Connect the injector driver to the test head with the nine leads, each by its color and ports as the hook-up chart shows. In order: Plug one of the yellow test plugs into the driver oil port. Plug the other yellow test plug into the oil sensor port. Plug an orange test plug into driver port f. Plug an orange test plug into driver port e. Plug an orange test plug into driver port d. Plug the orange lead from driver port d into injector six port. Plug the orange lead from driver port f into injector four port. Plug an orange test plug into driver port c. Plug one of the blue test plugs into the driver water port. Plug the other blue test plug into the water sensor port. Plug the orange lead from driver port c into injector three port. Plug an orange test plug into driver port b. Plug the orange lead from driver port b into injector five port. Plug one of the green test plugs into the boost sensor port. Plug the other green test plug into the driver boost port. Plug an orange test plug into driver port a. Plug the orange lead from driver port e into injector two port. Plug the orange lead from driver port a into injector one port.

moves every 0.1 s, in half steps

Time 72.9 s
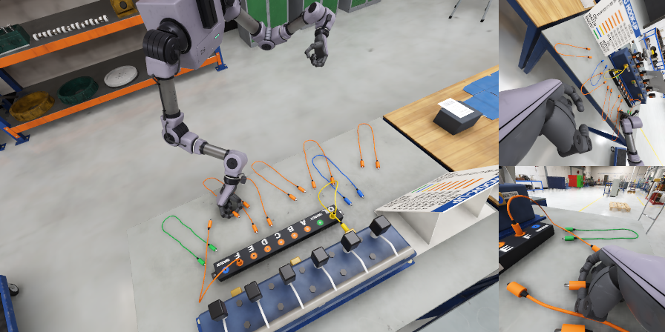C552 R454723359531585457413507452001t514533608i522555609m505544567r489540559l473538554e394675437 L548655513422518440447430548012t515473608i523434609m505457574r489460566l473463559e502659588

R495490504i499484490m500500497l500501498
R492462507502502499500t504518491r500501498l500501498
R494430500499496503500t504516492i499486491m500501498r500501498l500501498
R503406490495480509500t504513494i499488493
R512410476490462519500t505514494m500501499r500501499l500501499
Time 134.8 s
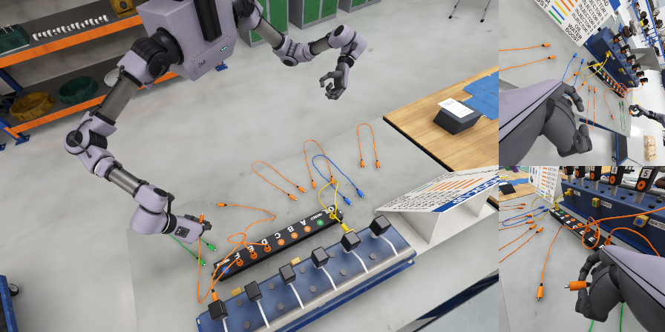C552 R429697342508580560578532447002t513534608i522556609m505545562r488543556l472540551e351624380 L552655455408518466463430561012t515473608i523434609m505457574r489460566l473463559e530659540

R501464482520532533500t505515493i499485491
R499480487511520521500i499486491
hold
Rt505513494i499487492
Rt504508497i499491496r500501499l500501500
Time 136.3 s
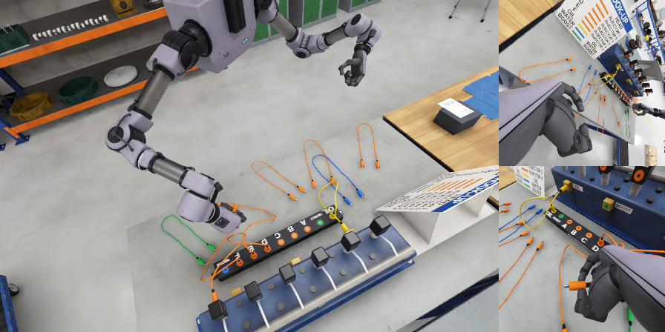C552 R465692349499575566568549445003t513533609i522556610m505545562r488543556l472541551e388626383 L578655475411518458458430558012t515473608i523434609m505457574r489460566l473463559e550659558

B526547525
B522541521
B516529515
B509516509
hold
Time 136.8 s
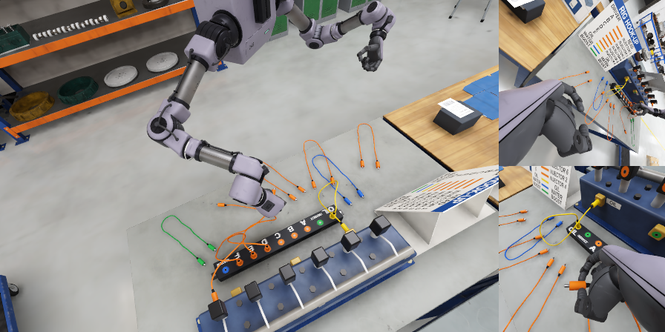C552 R495692360494575566572549450003t513533609i522556610m505545562r488543556l472541551e415626388 L600655494414519452454430555012t515473608i523434609m505457574r489460566l473463559e565659574

hold
hold
hold
hold
hold
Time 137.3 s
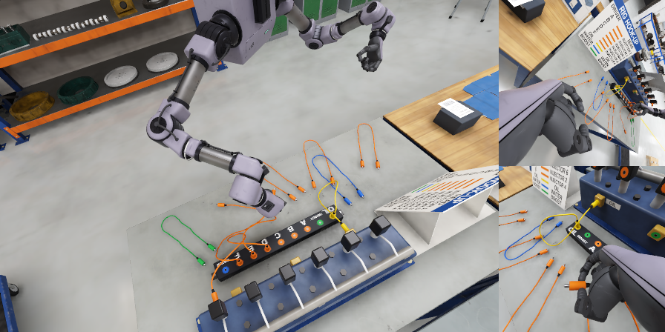C552 R495692360494575566572549450003t513533609i522556610m505545562r488543556l472541551e415626388 L599655493414519452454430555012t515473608i523434609m505457574r489460566l473463559e565659574

hold
R501490482501516508500
R500480463500534517500
R502472445500552526500
R500468435499568530500t502508497i499492496
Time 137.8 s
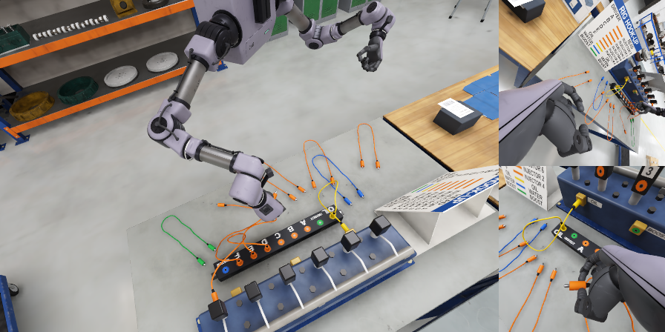C552 R495688353501575567553556436003t513533609i522556610m505545562r488543556l472541551e417626387 L599655493414518452454430555012t515473608i523434609m505457574r489460566l473463559e565659574

R500468435499576529500t502509496i499491495
R496468437500578526500t502510495i499490494
R493472440498578522500t503512494i499489493
R493476445497578519500t503513494
R492476447496580517500t504514494i499487492
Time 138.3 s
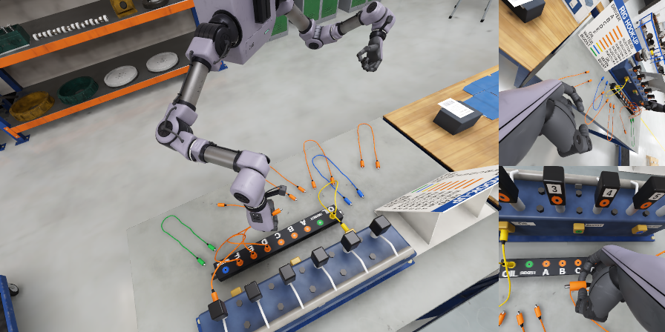C552 R495681336529578555486561422002t513533608i522556610m505545562r488543556l472541551e422629386 L599655493414518452454430555012t515473608i523434609m505457574r489460566l473463559e565659574

R493476451495578515500
R492478454492580512500
R494480457490580508500
R492480460489580505500
R494480459486580503500
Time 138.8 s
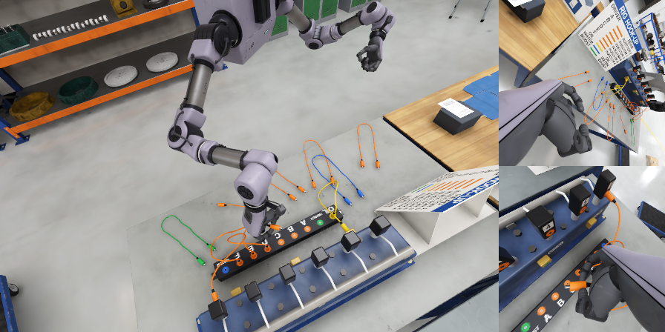C552 R494675323551584519431553450002t512534608i522555609m505545562r488543556l472541551e429634386 L599655493414518452454430555012t515473608i523434609m505457574r489460566l473463559e565659574

R495484461485580500500
R499490461485578495500
R502504456485566495500
R505518455488552496500
R510528466495528498500t504512494i499488493
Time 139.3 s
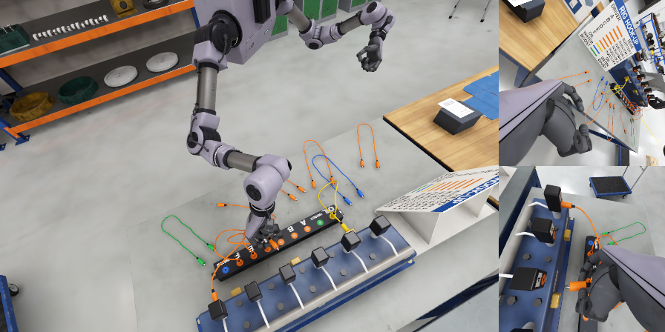C552 R493674309551582475415552495002t512534608i522555609m505545562r488543556l472541551e443642387 L599655493414518452454430555012t515473608i523434609m505457574r489460566l473463559e565659574

R512530476
R509522485498498501500
R504512494
R501504497t504511496i499490494
R499502498t503507497i499493496
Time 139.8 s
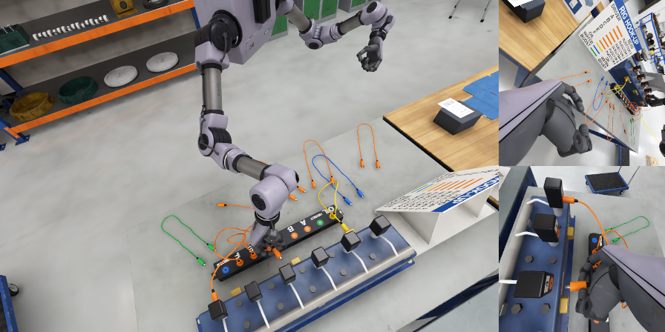C552 R495679306551582473415552497002t512533608i522555610m505545562r488543556l472541551e450645388 L599655493414518452454430555012t515473608i523434609m505457574r489460566l473463559e565659574

Rt503506498i499494497
hold
hold
R501500491503504501500
R504500483508508503500
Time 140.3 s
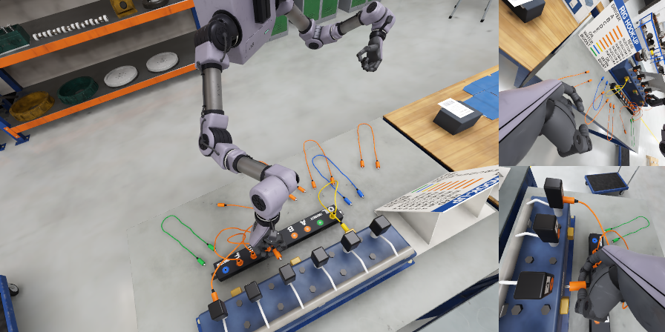C552 R495679305550582473414551498003t513533609i522556610m505545562r488543556l472541551e452644388 L599655493414518452454430555012t515473608i523434609m505457574r489460566l473463559e565659574

R509498479510510504500
R509498479508508503500
R507500484505506502500t503508497i500493496
R504500488503504503500t503509496i499491495
R506498489503508503500t503510495i499491494
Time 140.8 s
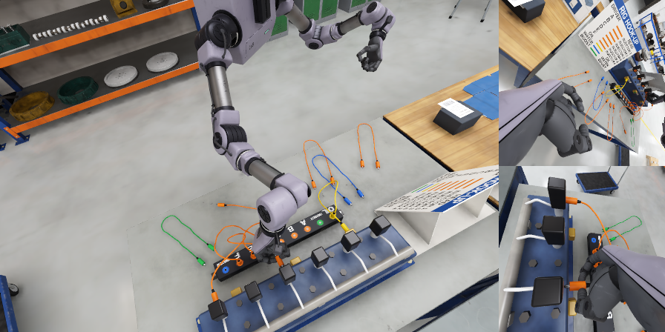C552 R497679300546585475413549507003t513533608i522556610m505545562r488543556l472541551e465640385 L599655493414518452454430555012t515473608i523434609m505457574r489460566l473463559e565659574

R508496488503512503500
R509494485503514503500t504511495i499490494
R510494483505512502500t505513495i499488493
R511494480505514502500t506515494i499486492
R512494482506514504500t507516493i499484490
